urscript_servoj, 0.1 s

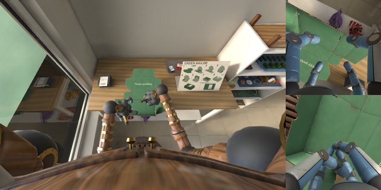R joints -38 -7 20 112 16 -93 43, 499 -52 937, 11 28 -95, 93 -37 0, 0, tips 0 35 122, 9 0 179, 0 23 179, -10 0 179. L joints 1 -25 -11 132 6 -87 -15, 419 109 990, 32 -24 -92, -85 35 -38, 99, tips 0 59 178, 60 0 179, 0 -60 179, -59 0 179. Torso joints 610. Base. Head -1 62. Camera 97 -1 1836, 47 -1 -88, -2 -100 0
servoj([-0.6664, -0.1204, 0.3516, 1.9469, 0.2752, -1.6253, 0.7493]) # right
rq_move(255) # right
set_thumb([0.000, 0.035, 0.122]) # right
set_index([0.009, 0.000, 0.179]) # right
set_middle([0.000, 0.023, 0.179]) # right
set_ring([-0.010, 0.000, 0.179]) # right
servoj([0.0239, -0.4417, -0.1903, 2.3090, 0.1128, -1.5163, -0.2649]) # left
rq_move(125) # left
set_thumb([0.000, 0.059, 0.178]) # left
set_index([0.060, 0.000, 0.179]) # left
set_middle([0.000, -0.060, 0.179]) # left
set_ring([-0.059, 0.000, 0.179]) # left
set_torso([0.610])
set_base([0.000, 0.000, 0.0000])
set_head([-0.0159, 1.0807])

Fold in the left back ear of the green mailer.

servoj([-0.6695, -0.1279, 0.3320, 1.8648, 0.2701, -1.5282, 0.7472]) # right
set_index([0.009, -0.001, 0.179]) # right
set_middle([-0.001, 0.023, 0.179]) # right
servoj([0.0955, -0.4125, -0.1376, 2.2949, 0.2534, -1.5673, -0.2294]) # left
set_index([0.060, -0.001, 0.179]) # left
set_base([0.000, 0.000, -0.0002])
set_head([-0.0137, 1.0807])
